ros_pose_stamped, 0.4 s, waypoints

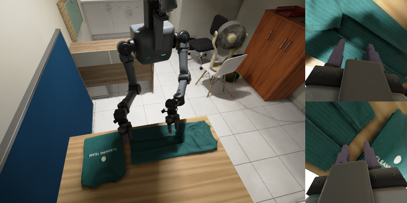R 566 -400 882, 44 2 -90, 64 -71 30, 36. L 612 -68 886, 44 -3 -90, 19 -97 13, 53. Base. Camera 1085 -424 1838, -62 25 -75, 36 93 1
right_pose: {position: {x: 0.5658, y: -0.4002, z: 0.8817}, orientation: {x: 0.900, y: 0.372, z: 0.215, w: 0.076}}
right_gripper: {position: 0.0362}
left_pose: {position: {x: 0.6117, y: -0.0678, z: 0.8855}, orientation: {x: 0.968, y: 0.108, z: 0.221, w: 0.042}}
left_gripper: {position: 0.0526}
base: {forward: 0.0000, left: 0.0000, turn_left: 0.000}

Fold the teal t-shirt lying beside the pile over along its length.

right_pose: {position: {x: 0.5494, y: -0.3947, z: 0.8783}, orientation: {x: 0.939, y: 0.226, z: 0.256, w: 0.036}}
left_pose: {position: {x: 0.6346, y: -0.0960, z: 0.8892}, orientation: {x: 0.968, y: 0.058, z: 0.236, w: 0.067}}
left_gripper: {position: 0.0528}
base: {forward: 0.0000, left: -0.0001, turn_left: 0.000}
